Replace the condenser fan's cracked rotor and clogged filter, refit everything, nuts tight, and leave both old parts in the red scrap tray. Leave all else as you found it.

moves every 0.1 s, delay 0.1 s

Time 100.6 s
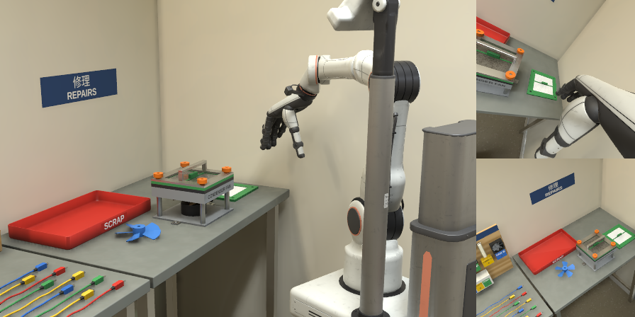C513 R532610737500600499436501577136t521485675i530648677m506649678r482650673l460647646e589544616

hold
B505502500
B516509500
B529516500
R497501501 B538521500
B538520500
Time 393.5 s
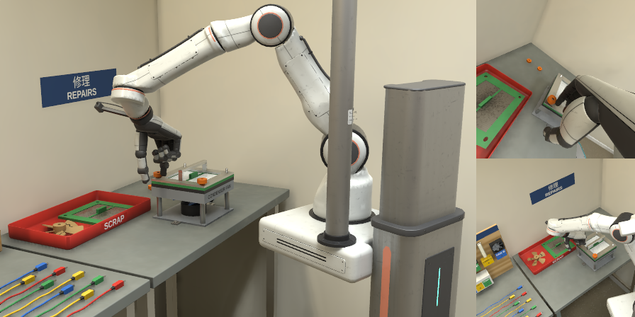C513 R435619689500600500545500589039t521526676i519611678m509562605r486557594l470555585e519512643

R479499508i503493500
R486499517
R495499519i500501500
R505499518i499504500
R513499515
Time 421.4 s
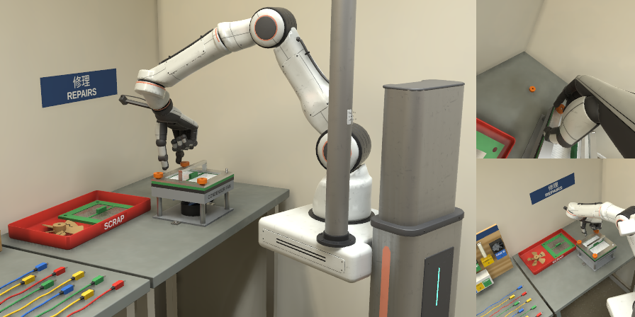C513 R446619732500600500544500590036t521526677i522605678m509562605r486557594l469555585e522512658

R515500497
R508500497i498500500
Ri498497500
hold
R503500496i499496500
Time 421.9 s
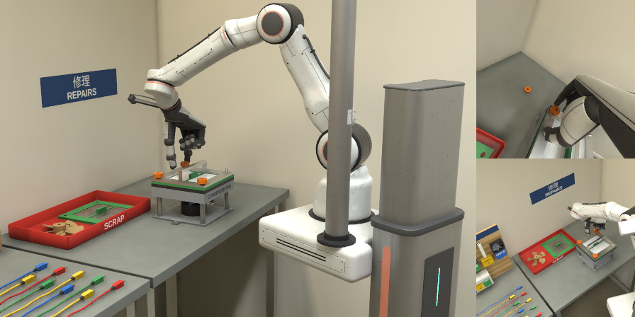C513 R450619732500600500544500590039t521526677i521610678m509562605r486557594l469555585e525511657

R508501491i500495500
R513501485
R509500479i500493500
R500500477i501492500
R489500482i501491500
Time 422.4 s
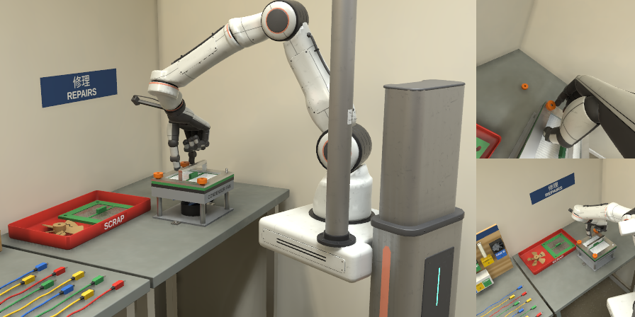C513 R454619726500600501544500590039t521526677i519611678m509562605r486557594l469555585e528508654

R482500488i502492499
R480500498i502494499
R481500507
R488500514i500503500
R496499517i500504500
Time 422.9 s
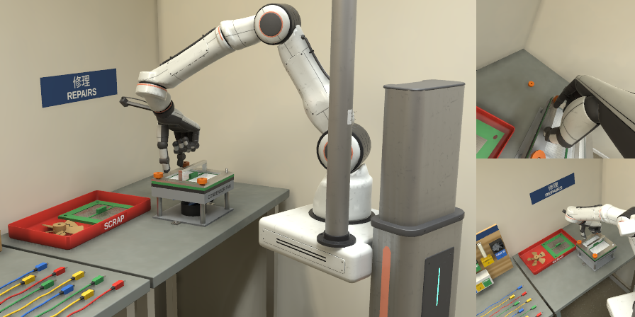C513 R445620725501600500545500590035t521526677i522602678m509562605r486557594l469555585e521513656

R505498518i499504500
R514498516i499506501
R520499508
R522500500i499505501
R521501490i498503500
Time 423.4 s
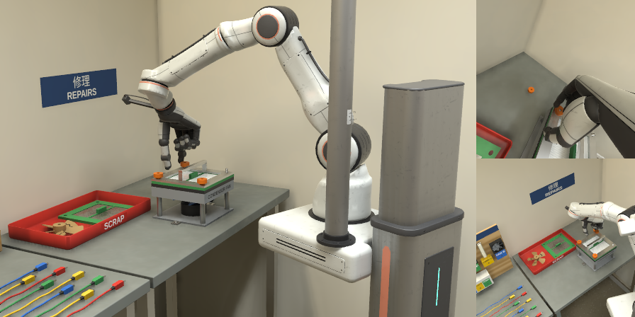C513 R448619733500600500544500590038t521526677i522609678m509562605r486557594l469555585e524511657

R517501485i499499500
R514500489i499496499
R511499498i500494499
R502498515
R495500526500497500500
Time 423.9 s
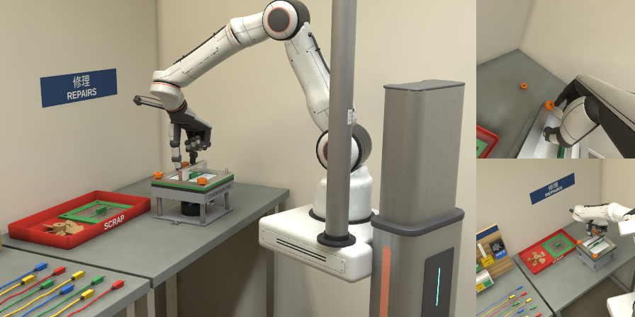C513 R456619730500600500544500590038t521526677i521608678m509562605r486557594l469555585e528509656

R496501520500481500500
R500500507500463500500
R503498499501455500500
R502498498501457501500
R502498499501473502500
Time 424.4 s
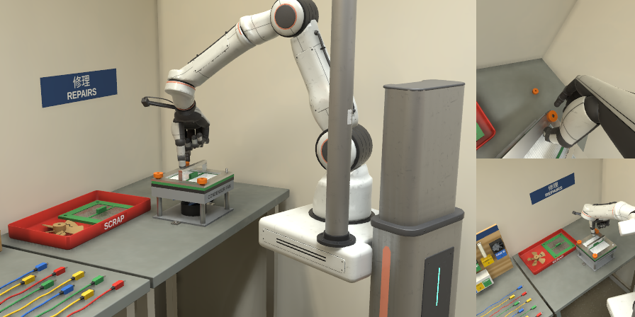C513 R454620737501600500500500600038t521526677i521607678m509562605r486557594l470555585e535506655

R502498500501490502500
R501498499
hold
hold
hold
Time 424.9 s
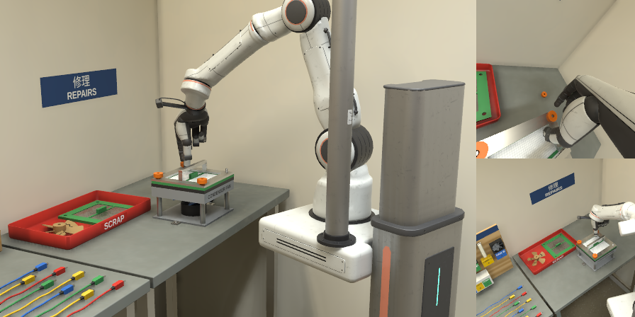C513 R454620737500600500476500597038t521526677i521607678m509562605r486557594l470555585e541504654

R501500499500492500500t500505500i500496500
R502501499500483500500
R502500499500480500500t500505500i500496500
R502499499499480500500t500504500i500496500
R502500499499480500500t500504500i500496500
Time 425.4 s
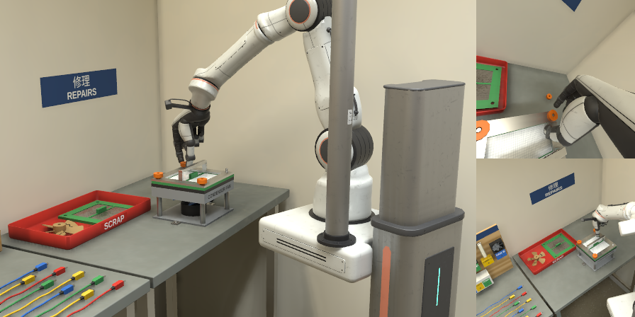C513 R454621736501600500450501587030t521531677i521603678m509562605r486557594l470555585e544503654

R502499501500483501500t500504500i500496500
R501499501500486501500t500504500i500496500
R501499500500487501500t500504500i500496500
R501499500500487501500t500504500i500496500
R502499499500486501500t500504500i500496500
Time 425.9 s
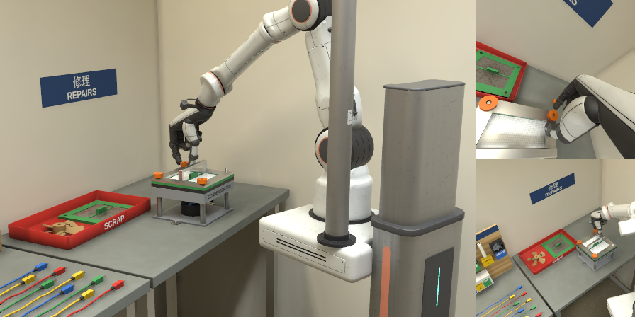C513 R454621736500600500428500569021t521537677i521598678m509562605r486557594l470555585e545503655

R502499500500486500500t500504500i500496500
R501499500500486500500t500504500i500496500
R501499500499485501500t500505500i500496500
R501500499499483501500t500504500i500496500
R501499499500482500500t500504500i500496500
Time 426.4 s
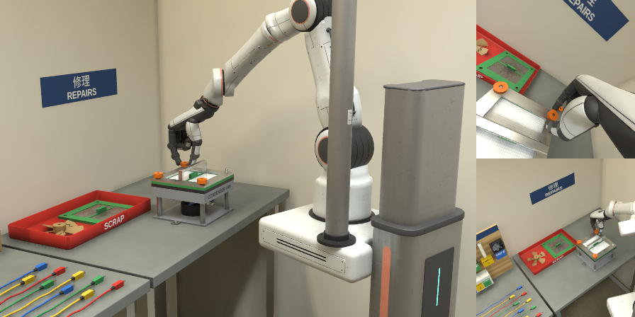C513 R454621737500600500413500549013t521543677i522593678m509562605r486557594l470555585e545503658

R501499499500481500500t500504500i500501500
R501500499499481501500t500506498i501494498m500500499l501500499
R501499500499476501500t501518494i503481494m500500496r500500496l501501497
R502500500500468500500t503530488i505470489m500499495l501501496
R502500501500462500500t502533487i505468488m500500495r500500496l501501496
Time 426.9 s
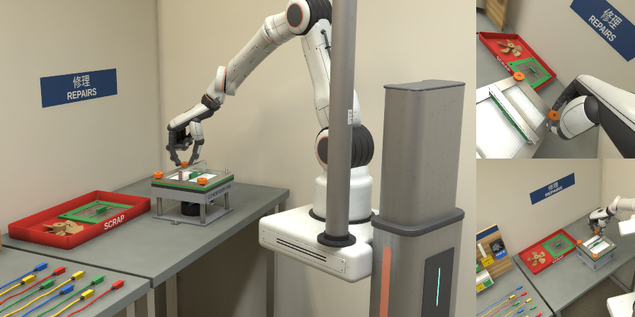C513 R454621736500600501400500503008t523546676i522589677m509562602r486557591l470556582e542507667

R501500500499457500500m500500495r500500496l501501496
R501500500499453499500m500500496r500500496
R501500500499451499500i505471489m500500496r500501496l500501497
R501500500499456499500m500500496r500501496l500501497
R500500500499474499500
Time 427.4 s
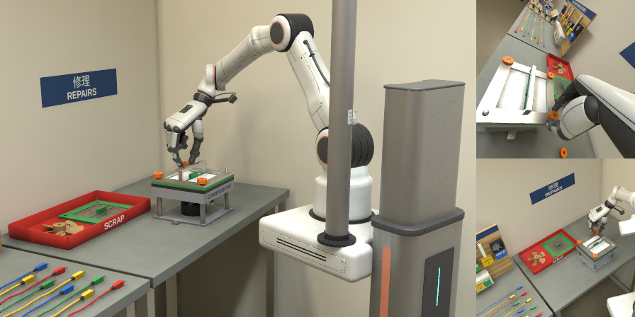C513 R455621736499600501431500427008t523546676i522588677m510562595r486558585l470557577e531520684

R500500499m500500496r499501496l500501497
R500500499499499499500m500500496r499501496l500501497
hold
Rm500501497r500502498l500501498
R500500498500500499500
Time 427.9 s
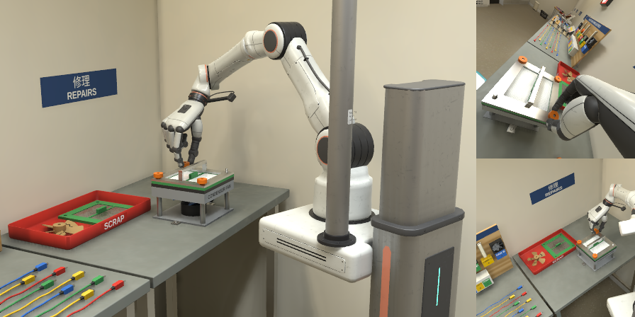C513 R455621737499600500437499422008t523546676i522588677m510563590r486559580l469559573e529523686

hold
R500500499500502499500
R500500499500512499500
R500500499500524500500
R500500499501536500500
R500500499501544500500
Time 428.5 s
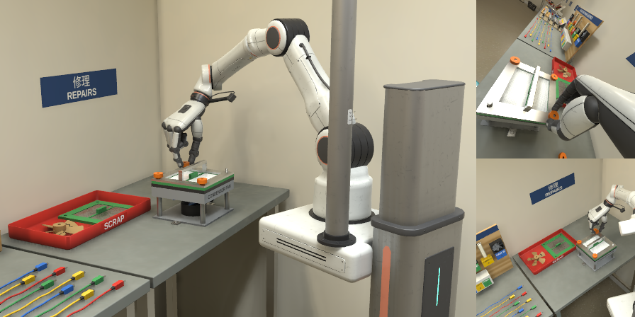C513 R454621736500600499424500435009t522546676i523588677m510563589r486560580l469560572e532519683

R500500500501548501500
R501500500501546501500
R501500501501540500500
R501500501502532500500
R501499501502528500500
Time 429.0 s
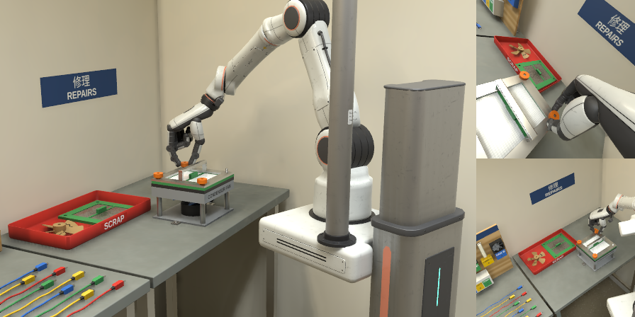C513 R454621736500600498401501517008t522547676i523588677m510563589r486560580l469560572e543506664

R502499501502523500500
R502500502502518500500
R502500502502514499500
R503499502501513499500
R503499502501513499500
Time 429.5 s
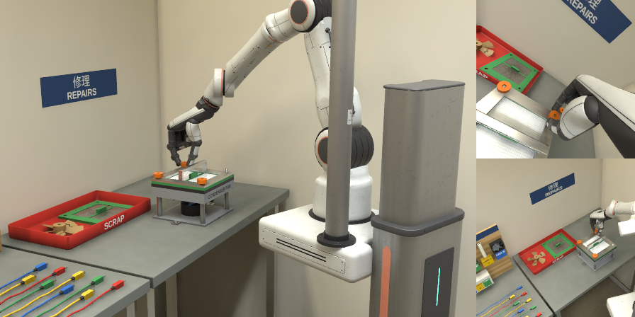C513 R454621736500600499413500550008t523547676i523588677m510563589r486560580l469560572e545504658

R503500502501514499500
R503499501501513499500
R503499501500513499500
R503499502500514499500
R504499501501514499500
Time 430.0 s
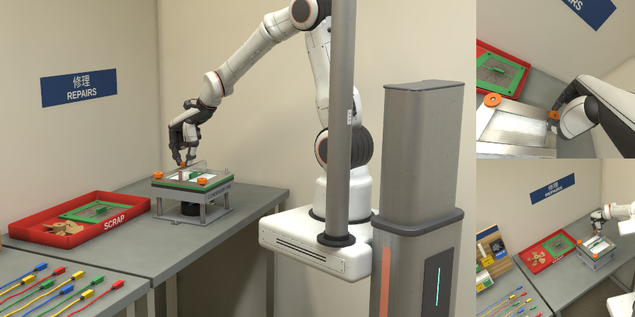C513 R453621736499600499431500572008t523547676i523588677m510563589r486560580l469560572e545503655

R504499501501513499500
R504499501500513499500
R504499501500514499500
R504499501501514499500
R504499501500520498500
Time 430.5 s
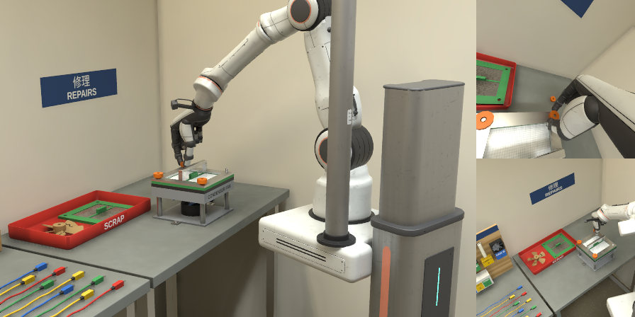C513 R453621736499600499451500587008t523547676i523588677m510563589r486560580l469560572e544503653

R504499501500528498500
R504498501500532499500
R505498501501531499500
R505498500500528498500
R505498500500527498500
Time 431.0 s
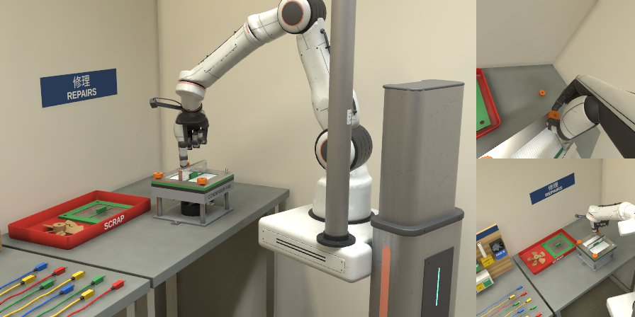C513 R453621736498600500495500600007t523547676i523589677m510563589r486560580l469560572e537505654

R505498499500526498500
R505498499499527498500
R505498499499528499500
R505498498499527499500
R504498497499527498500
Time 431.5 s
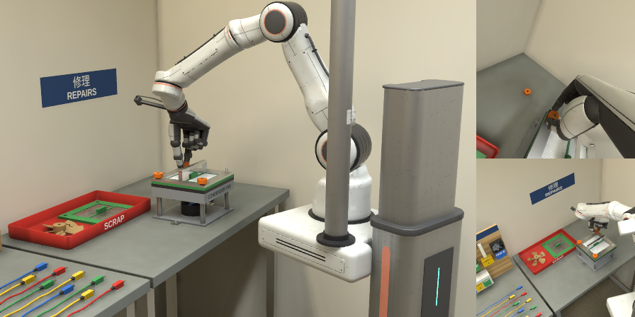C513 R453621737498600501548500588008t524547676i523589677m510563589r486560580l469560572e524512659

R504498497499526498500
R504498497499525499500
R504498496499516499500
R504498496499506499500
hold
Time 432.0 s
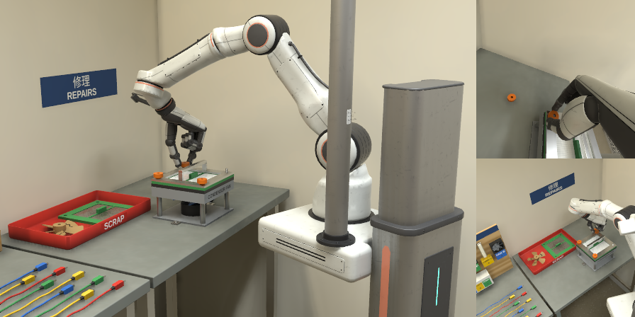C513 R453621737500600501577500564008t524547676i523589677m510563589r486560580l469560572e516518663

Rt498531488i504470488r499501499
Rt498525491i503475491
Rt499510497i501490497r500501500
Rt500499500i501500500r501499500
Ri501501500
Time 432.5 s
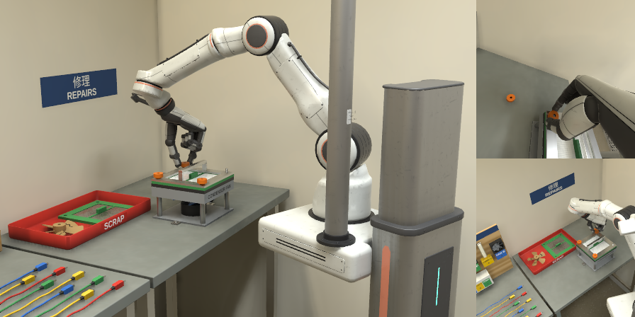C513 R453621737500600501577500563009t526547676i522590677m510563589r486561579l469560572e516518664

Rt498498500i500501500
Rt498498500i500501500
Rt498494500i500503500m500500502r499500502l500499501
Rt497490500i499507500m500499508r500497504l501498505
Rt497492500i499508500m499497510r500498508l500498504
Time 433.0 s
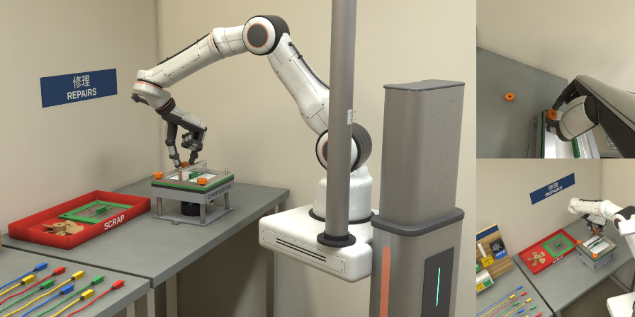C513 R454621736500600500578500563015t525543676i523594678m510563589r486560580l469559572e516518663

Ri499504500m499498511r500499506l501498508
R502498500500498500500i500499500m499500508r500500504l500499505
R501499502500481500500i500497500m500500503r500500503l500500504
R500499503500462500500m500501503r500500503l500500502
R501499501500453500500t499500501m500501503r500500503l501500502
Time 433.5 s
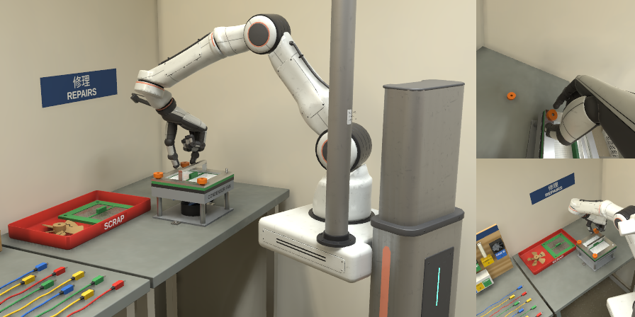C513 R454621737500600500570500572024t522535676i522599678m509561603r486557588l469556581e518516662

R502499500500452501500r499500503l501500502
R502499499501469501500r499500503l501500502
R502498499501488501500r500500503l500499501
Rl500499501
R501499500500500501500
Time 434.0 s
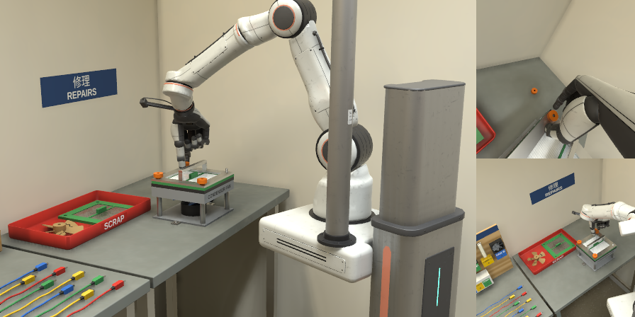C513 R453621737501600500513500599024t521535677i522598678m509562605r486557593l469556584e532507656

hold
hold
Rt500503500
Rt500506500i500496500
Rt500506500
Rt500506500i500496500
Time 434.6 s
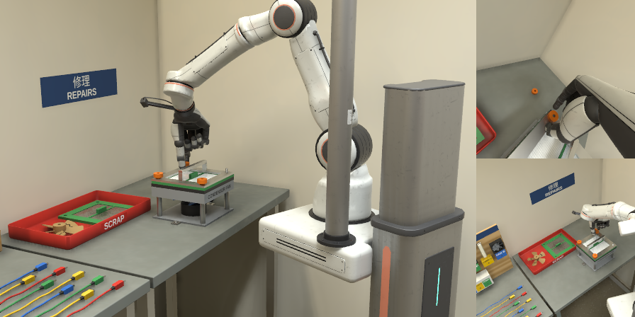C513 R453621737500600500513500599019t521538677i522597678m509562605r486557594l469556584e533507656

Rt500505500i500496500
Rt500505500i500496500
Rt500500499i500495500
Rt500500499i500495500
Ri500495500
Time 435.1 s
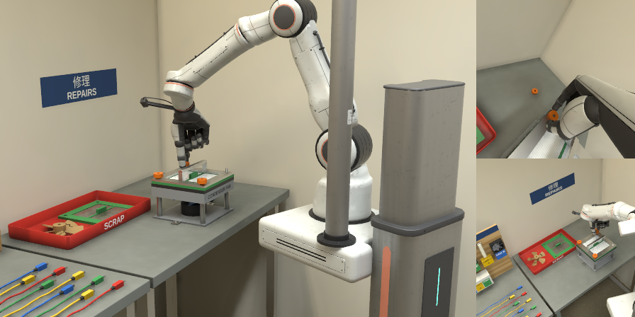C513 R453621737500600500513500599013t522542677i522591678m509562605r486557594l469556584e533507656

Rt501512497i501492497m500500499r500500498l501500499
Rt502522494i502483494m500499495r500500496l501501496
Rt502528492i503477492r500500496
R502499500500501500500i503477492m500500495r500500496l501501496
R502499500500509500500i504476492m500500495r500500496l501501497
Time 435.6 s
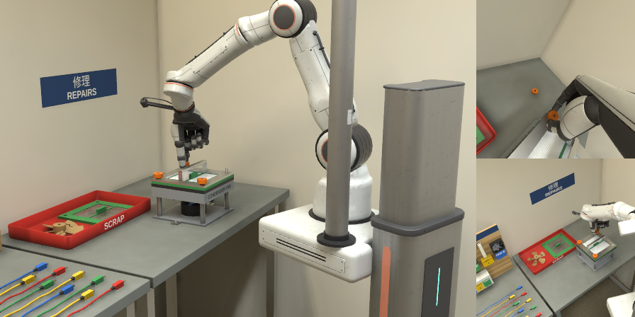C513 R453621737500600500514500599009t522545676i522589678m509562601r486557590l470557580e532507656

R502499500500519500500t503530490i505473490r500500496l501501497
R501499500500525500500t503533488i505470488m500500496r500501496l500501497
R501499500500527500500t503534487i504469487m500500496r499501496l500500497
R501498500500527500500m500500496r499501496l500500497
R502498499500526499500m500500496r499501496l500501497
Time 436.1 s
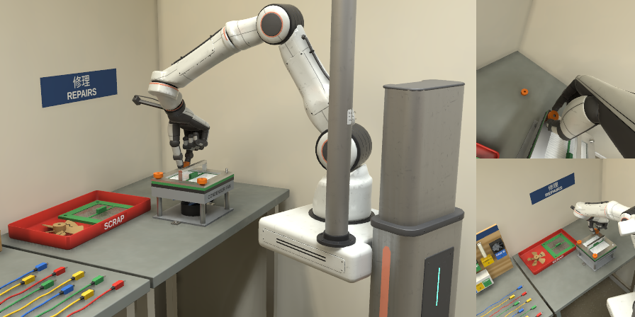C513 R453621737499600500550500586008t521545676i522589677m509562595r486558584l470558576e525511659

R502498499499524499500m500501496l500501497
R501498499499521500500
R502498499499514500500m500502498r500502498l500501499
hold
hold
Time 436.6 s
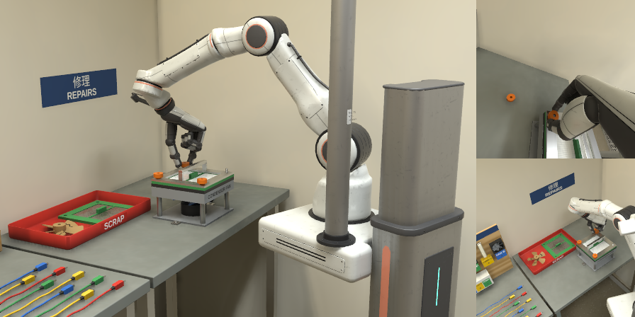C513 R453621737500600500578500563009t521546676i522589678m509564589r486560580l469559572e515519664

Rt503528490i505472490r500501499
R502497499500500500500t501512497i502488497
Rt500499500i500501500r500499500
Rt500499500
Rt500499500i500501500
Rt500498500i500501500
R501498500t500495500i500503500m500499501r500500501
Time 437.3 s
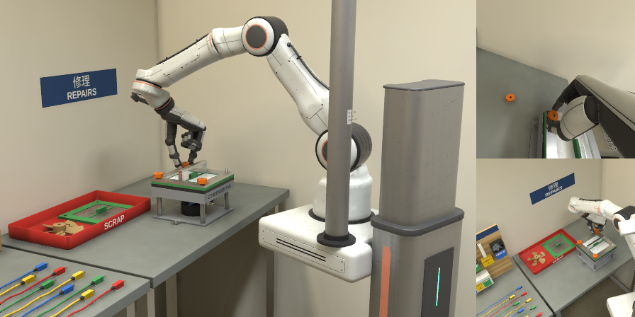C513 R453620737500600500578500563013t521544677i522592678m509564589r486559580l469560572e515519664

R501496500t500488500i499511500m500501505r500499503l500500504
R500491502500498500500t500489500i499512499m500498509r500498508l501497507
R499488506500497500500i500507500m500500508r500499506l502495506
R495496515500495500500i500501500m499500508r500499504l501497506
R491509523500493500500m499499507r500500503l500500504
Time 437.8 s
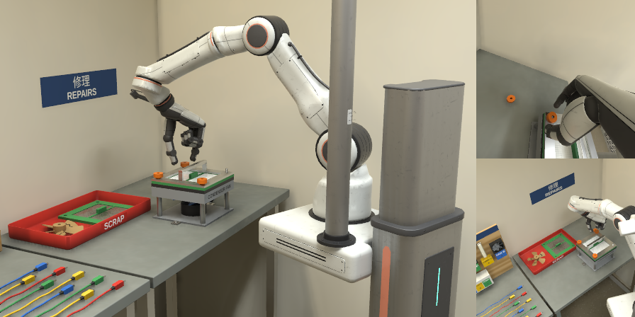C513 R453617738500600500576500565030t521532677i521604678m509563598r486557586l469557579e516518664

R488523529500490500500m500500503l500501504
R486529533500487501500m500500503r500500503l501500503
R486533535501486501500m500500502r500500503
R486534535501487501500i500499500r500500503
R485534535501487501500r500500503
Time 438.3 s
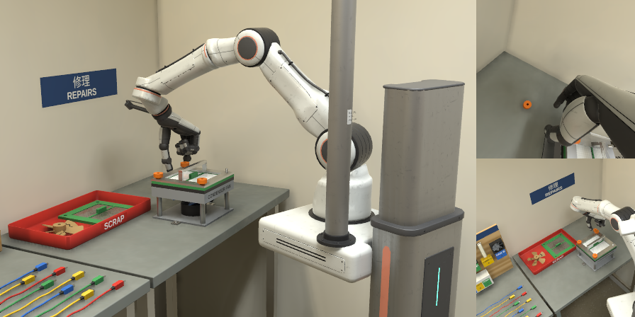C513 R445629754501600499562500578031t521531677i521603678m509562604r486557591l470556584e510527672

R486532533501487502500m500500501
R489525526502490502500
R493518519502493502500
R496509510
R499502504501498501500
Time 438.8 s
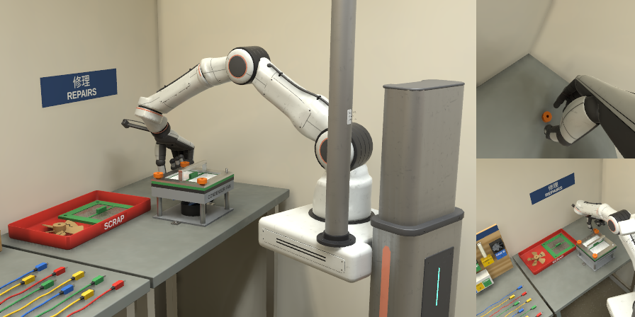C513 R438645769501600499546500589030t521531677i521603678m509562605r486557594l470556584e504540681

hold
hold
R502505498t501503500i500497500
R502510498t501505500i500495500
R502511498i500495500
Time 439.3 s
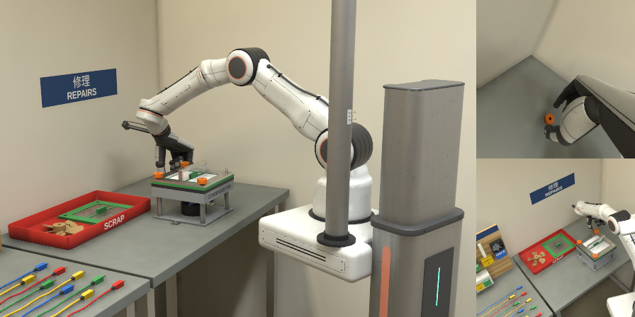C513 R438648770500600500544500590028t521532677i522602678m509562605r486557594l470556584e504541681

R501508499t500504500i500495500
R501505499t500503500i500495500
R501503500t500503500i500495500
R501501500t500504500i500494500
Rt500504500i500494500
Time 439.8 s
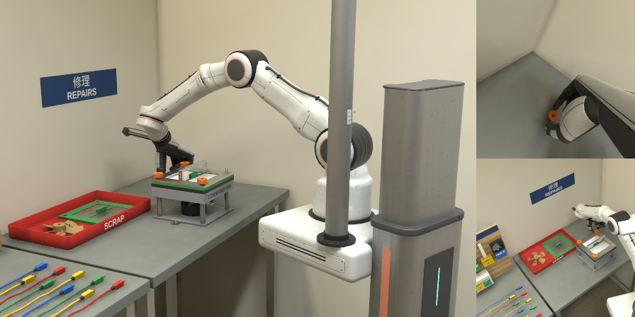C513 R438652770500600500544500590019t522538677i522594678m509562605r486557594l470556584e503542682

Rt500504500i500494500
Rt500504500i500494500
Rt499504500i500494500
Rt500503499i500496498
Rt501510497i502489496m500500496r500500497l500500498
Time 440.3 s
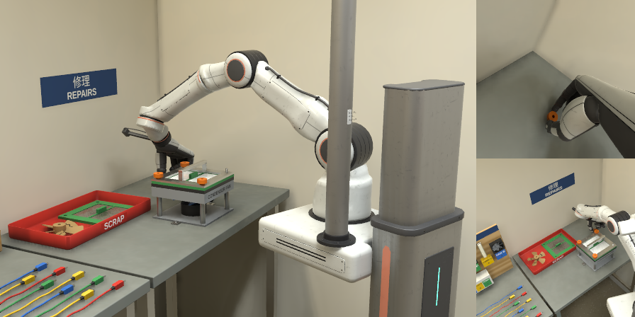C513 R438652770500600500544500590012t521542677i522588679m509562605r486557594l470556584e503542682

Rt502517495i503484494r500500496l500500496
Rt502519495i503483495m500500495r500500496l501500496
R501498500m500500495r500500496l501501496
R501493500r499500496l501501496
R502486499i502483494m500500496r499500496
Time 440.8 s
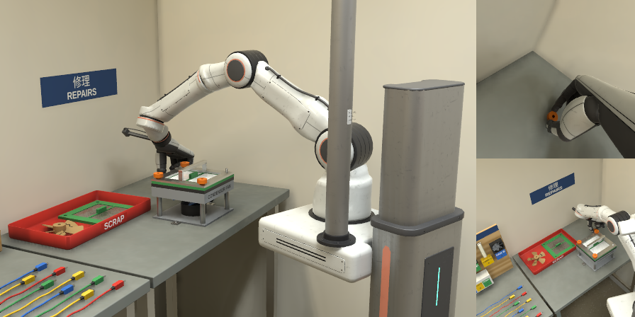C513 R438651770500600500544500590010t521543676i523586678m509562599r486557588l470556579e503541682

R504475496m500500496r500501496l500501497
R508467493m500500496r500501496l500501497
R514460487m500500496r500501496l500501497
R520458480500500500500m500500496l500501497
R524458475m500500496r500502498l500501498
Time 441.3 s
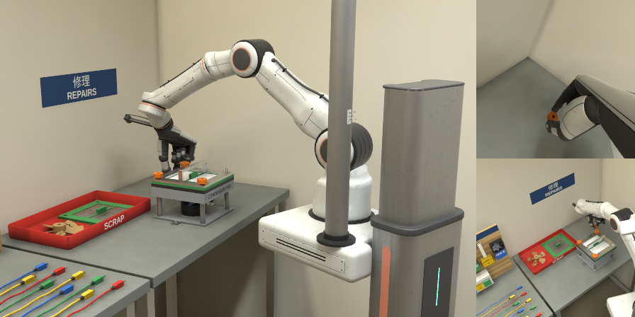C513 R441638767500600500544500590010t521543676i522586678m509563594r486558583l470558575e508532678

R527460473
R529462472t503518495m500501498r499502498l500501499
R530465470
R532470467
R534475466
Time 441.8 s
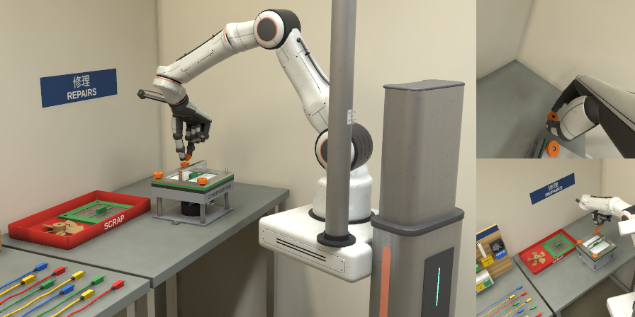C513 R457615751499600501544499590011t522543676i522586678m509564589r486560580l469559572e529510661

R536482464
R537487462
R538491461
R538494461
R535501465
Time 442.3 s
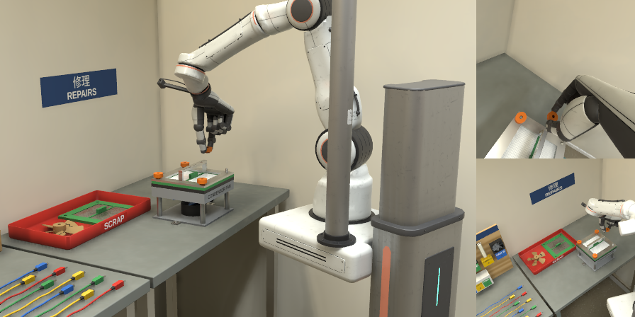C513 R476607731499600501544499590011t522543676i522586678m509564589r485560580l469559572e550500646

R530508470
R519516480
R510520490
R504518497
R502512499
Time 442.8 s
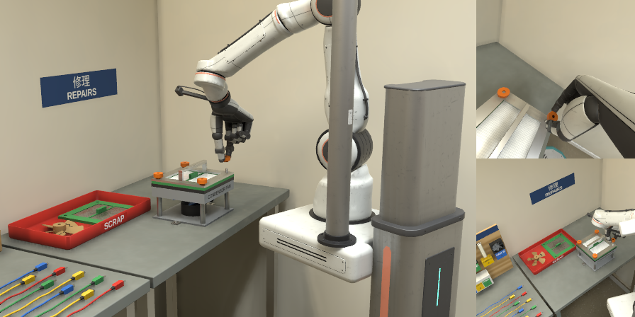C513 R488614720500600501544499590011t522543676i522586678m509564589r485560580l469559572e556499642

R501505500
hold
hold
R501500501
R501501502
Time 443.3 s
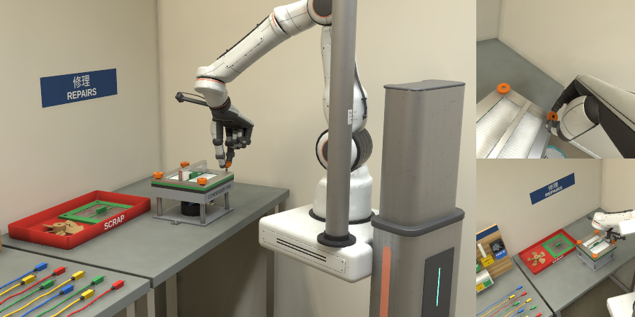C513 R488616720500600500544500590011t522543676i522586678m509564589r485560580l469559572e555499642

R501501502
R501501501
R501503500
R501505500
R501506500
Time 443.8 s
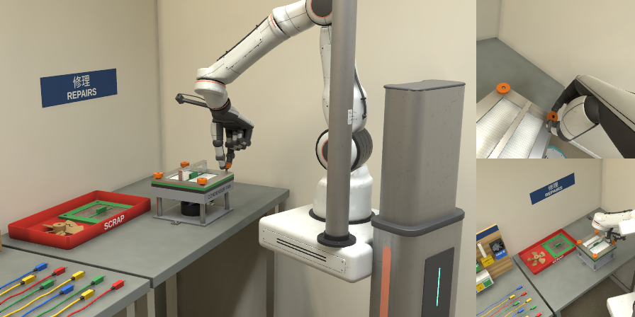C513 R488618720500600500544500590011t522543676i522586678m509564589r485560580l469559572e554499643

R501505500
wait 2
Rt502514496i502488496r500501500
Rt500505499i500496499
Rt500499500i500501500r500499500
R501500500t500498500i500501500r500499500
Rt500498500i500501500
Rt500498500i500502500
